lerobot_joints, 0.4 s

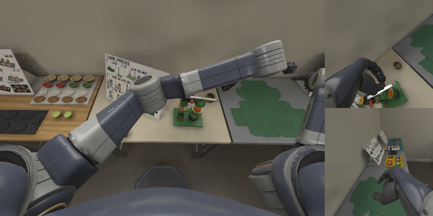R joints 77 51 -45 90 13 -75 86, 502 -625 306, 69 -5 -72, -7 -100 0, 16, tips 15 25 125, 15 68 125, 6 44 74, -10 40 66, -21 39 59. L joints -38 82 -60 49 28 -96 71, 461 -273 307, -1 0 -100, -100 7 1, 19, tips 15 -30 125, 25 -65 126, 6 -62 125, -10 -43 56, -22 -42 51. Torso joints 672. Base. Head 0 58. Camera 104 -7 699, 53 0 -85, 0 -100 0
{"right_j1.pos": 76.7, "right_j2.pos": 50.7, "right_j3.pos": -45.5, "right_j4.pos": 90.5, "right_j5.pos": 13.2, "right_j6.pos": -74.8, "right_j7.pos": 86.4, "right_grip.pos": 16, "right_thumb_x.pos": 14.9, "right_thumb_y.pos": 25.4, "right_thumb_z.pos": 124.6, "right_index_x.pos": 15.0, "right_index_y.pos": 68.4, "right_index_z.pos": 125.0, "right_middle_x.pos": 6.5, "right_middle_y.pos": 43.5, "right_middle_z.pos": 74.4, "right_ring_x.pos": -10.0, "right_ring_y.pos": 40.2, "right_ring_z.pos": 65.9, "right_little_x.pos": -21.2, "right_little_y.pos": 38.6, "right_little_z.pos": 59.4, "left_j1.pos": -38.4, "left_j2.pos": 82.3, "left_j3.pos": -60.0, "left_j4.pos": 49.3, "left_j5.pos": 27.7, "left_j6.pos": -96.2, "left_j7.pos": 70.6, "left_grip.pos": 19, "left_thumb_x.pos": 15.3, "left_thumb_y.pos": -30.2, "left_thumb_z.pos": 124.6, "left_index_x.pos": 24.8, "left_index_y.pos": -65.3, "left_index_z.pos": 125.9, "left_middle_x.pos": 6.0, "left_middle_y.pos": -62.0, "left_middle_z.pos": 124.7, "left_ring_x.pos": -10.2, "left_ring_y.pos": -42.6, "left_ring_z.pos": 55.5, "left_little_x.pos": -22.0, "left_little_y.pos": -42.1, "left_little_z.pos": 50.5, "t1.pos": 672.0, "forward.pos": 0.0, "left.pos": 0.0, "turn_left.pos": 0.0, "pan.pos": 0.0, "tilt.pos": 57.9}

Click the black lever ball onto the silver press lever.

{"right_j1.pos": 76.7, "right_j2.pos": 50.7, "right_j3.pos": -45.4, "right_j4.pos": 90.0, "right_j5.pos": 13.3, "right_j6.pos": -74.4, "right_j7.pos": 86.2, "right_grip.pos": 16, "right_thumb_x.pos": 14.7, "right_thumb_y.pos": 25.5, "right_thumb_z.pos": 124.6, "right_index_x.pos": 14.9, "right_index_y.pos": 68.2, "right_index_z.pos": 125.0, "right_middle_x.pos": 6.4, "right_middle_y.pos": 43.7, "right_middle_z.pos": 74.6, "right_ring_x.pos": -10.0, "right_ring_y.pos": 40.3, "right_ring_z.pos": 65.8, "right_little_x.pos": -20.9, "right_little_y.pos": 38.6, "right_little_z.pos": 59.3, "left_j1.pos": -38.9, "left_j2.pos": 82.5, "left_j3.pos": -60.1, "left_j4.pos": 48.4, "left_j5.pos": 27.7, "left_j6.pos": -95.9, "left_j7.pos": 70.4, "left_grip.pos": 4, "left_thumb_x.pos": 16.9, "left_thumb_y.pos": -45.1, "left_thumb_z.pos": 120.5, "left_index_x.pos": 22.3, "left_index_y.pos": -53.8, "left_index_z.pos": 122.6, "left_middle_x.pos": 6.3, "left_middle_y.pos": -58.7, "left_middle_z.pos": 123.5, "left_ring_x.pos": -10.4, "left_ring_y.pos": -42.9, "left_ring_z.pos": 55.2, "left_little_x.pos": -21.7, "left_little_y.pos": -42.1, "left_little_z.pos": 50.5, "t1.pos": 672.0, "forward.pos": 0.3, "left.pos": 0.4, "turn_left.pos": 0.0, "pan.pos": 0.0, "tilt.pos": 57.9}
